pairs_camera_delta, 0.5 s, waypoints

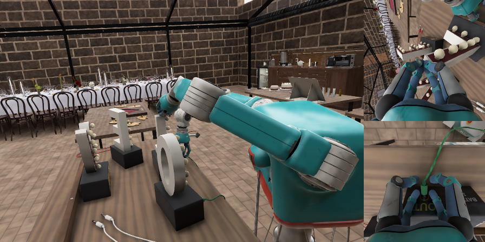R -4 181 1206, -5 97 22, -47 17 -87, 33, tips 0 -23 123, 24 0 123, 0 23 123, -23 0 124. L -91 -39 1022, -44 40 80, 85 48 23, 0, tips 0 5 124, 6 0 124, 0 -6 124, -5 0 123. Base. Camera 546, -8 -96 -27

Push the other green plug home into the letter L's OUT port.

R: position x=+5 y=-7 z=+0 rotation rx=-0.1 ry=+0.0 rz=-0.1 grip=-1 thumb thumb_x=+0 thumb_y=-1 thumb_z=+0 index index_x=+0 index_y=+0 index_z=+0 middle middle_x=+0 middle_y=+0 middle_z=+0 ring ring_x=-1 ring_y=+0 ring_z=+0 | L: position x=+2 y=+13 z=+5 rotation rx=-0.6 ry=+0.2 rz=-0.9 thumb thumb_x=+0 thumb_y=-18 thumb_z=-12 index index_x=-27 index_y=+0 index_z=-20 middle middle_x=+0 middle_y=+25 middle_z=-19 ring ring_x=+24 ring_y=+0 ring_z=-18 | base forward=+0 left=+0 turn_left=+0.0
